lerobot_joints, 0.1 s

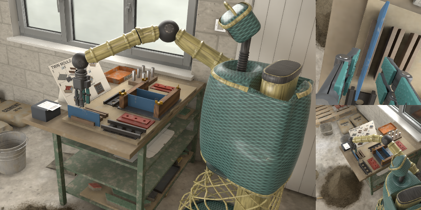R joints 123 -18 44 61 -30 -67 40, 791 308 887, 0 0 -100, 20 -98 0, 40. Torso joints 487. Base. Camera -481 1338 1654, 54 -72 -43, -79 -61 5
{"j1.pos": 122.7, "j2.pos": -18.0, "j3.pos": 43.5, "j4.pos": 61.1, "j5.pos": -29.9, "j6.pos": -67.3, "j7.pos": 40.0, "grip.pos": 36, "t1.pos": 486.9, "forward.pos": 0.0, "left.pos": 0.0, "turn_left.pos": 0.0}

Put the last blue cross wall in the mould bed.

{"j1.pos": 122.0, "j2.pos": -18.0, "j3.pos": 43.6, "j4.pos": 61.2, "j5.pos": -30.5, "j6.pos": -66.9, "j7.pos": 40.3, "grip.pos": 36, "t1.pos": 487.0, "forward.pos": -0.1, "left.pos": 0.0, "turn_left.pos": 0.0}
